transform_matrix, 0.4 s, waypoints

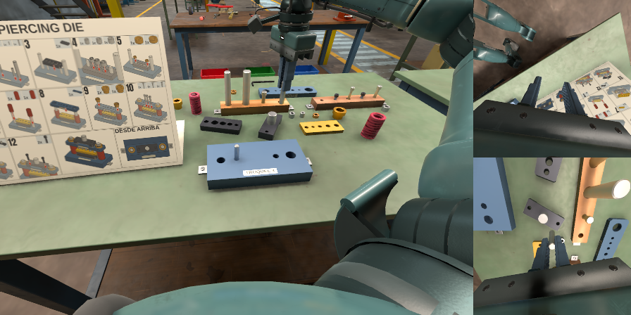R 459 -411 120, 0 -1 -100, 98 -21 0, 12. L 400 151 231, 0 0 -100, 94 35 0, 40. Base. Head -32 43. Camera 100 -44 332, 62 -39 -68, -53 -85 0
right matrix: 0.209 0.978 -0.003 0.459 0.978 -0.209 -0.007 -0.411 -0.007 -0.002 -1.000 0.120; gripper: 0.012
left matrix: -0.345 0.938 -0.003 0.400 0.938 0.345 0.003 0.151 0.004 -0.002 -1.000 0.231; gripper: 0.040
base: 0.000 0.000 0.000
head: -0.558 0.751

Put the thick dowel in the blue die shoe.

right matrix: 0.364 0.931 -0.010 0.371 0.931 -0.364 -0.003 -0.330 -0.006 -0.008 -1.000 0.115; gripper: 0.000
left matrix: -0.345 0.939 -0.002 0.400 0.939 0.345 0.004 0.151 0.005 -0.001 -1.000 0.231
